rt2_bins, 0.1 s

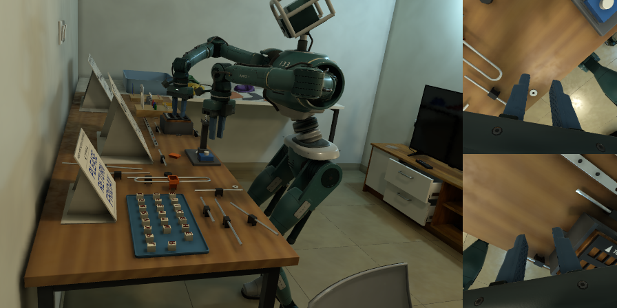R 448 -250 120, -1 -1 -100, 69 -72 0, 33. L 410 222 156, 1 -1 -100, -87 -50 0, 27. Base. Camera 798 1496 509, -32 -90 -30, -95 30 11

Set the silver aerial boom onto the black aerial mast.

0 135 122 126 127 127 142 179 128 128 128 128 128 128 193 128 128 128
